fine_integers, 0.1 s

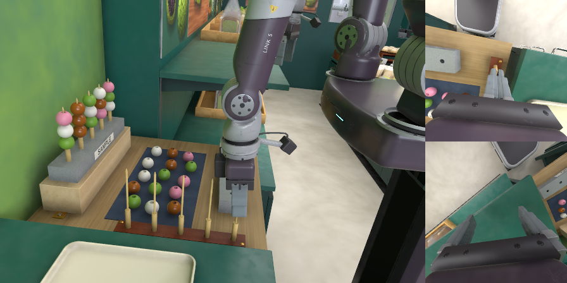R 219 -404 259, 0 0 -100, 43 90 0, 94. L 348 217 70, -11 0 -99, -1 100 0, 3. Base. Camera 393 740 450, 3 -91 -42, -99 -8 9
21902,-40387,25914,6961,30600,22,9400,34838,21717,6966,107,-30349,-12,319,0,0,0

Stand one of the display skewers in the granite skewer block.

21927,-40381,25908,6959,30593,29,9400,34844,21706,8392,107,-30351,-9,45,-4,-2,-1
